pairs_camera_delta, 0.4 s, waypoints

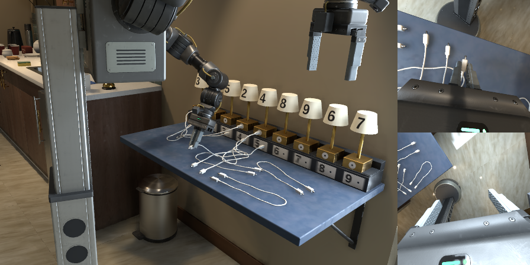R 277 -133 750, -3 94 33, 35 32 -88, 110. L -22 49 1477, -36 93 -1, -70 -26 67, 12. Base. Camera 604, 3 -94 -33

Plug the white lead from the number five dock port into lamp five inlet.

R: position x=+0 y=+0 z=+0 | L: position x=+16 y=-19 z=+37 rotation rx=+1.2 ry=-25.2 rz=-9.0 grip=-12 | base forward=+0 left=+0 turn_left=+0.0
